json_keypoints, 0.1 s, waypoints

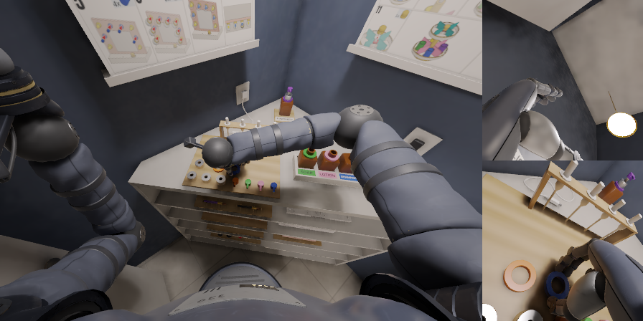R 482 6 906, 0 0 -100, 89 -46 0, 37, tips 15 19 124, 24 71 126, 6 72 125, -10 40 63, -21 39 57. L 344 219 1435, 32 -63 70, 20 -68 -71, 96, tips 15 12 123, 21 -106 124, 4 -106 125, -13 -107 122, -28 -104 102. Camera 126 -3 1392, 62 -3 -78, -4 -100 0
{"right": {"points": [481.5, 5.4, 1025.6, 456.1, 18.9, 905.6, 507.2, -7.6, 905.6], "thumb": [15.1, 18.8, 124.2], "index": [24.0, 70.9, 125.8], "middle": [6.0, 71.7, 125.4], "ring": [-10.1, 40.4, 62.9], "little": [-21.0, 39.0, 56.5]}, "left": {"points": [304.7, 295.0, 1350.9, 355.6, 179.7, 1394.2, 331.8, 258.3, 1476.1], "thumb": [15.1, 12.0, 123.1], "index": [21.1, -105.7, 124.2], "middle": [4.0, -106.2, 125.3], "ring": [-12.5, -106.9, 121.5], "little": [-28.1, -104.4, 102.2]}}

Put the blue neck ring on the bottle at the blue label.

{"right": {"points": [479.1, -40.1, 1082.8, 460.1, -29.9, 962.8, 498.4, -49.8, 962.8], "thumb": [15.8, 27.2, 122.7], "index": [22.9, 65.8, 124.8], "middle": [6.0, 68.2, 124.6], "ring": [-10.0, 40.4, 58.9], "little": [-20.0, 39.9, 54.5]}, "left": {"points": [304.5, 295.6, 1351.2, 355.4, 180.2, 1394.5, 331.6, 258.8, 1476.4]}}
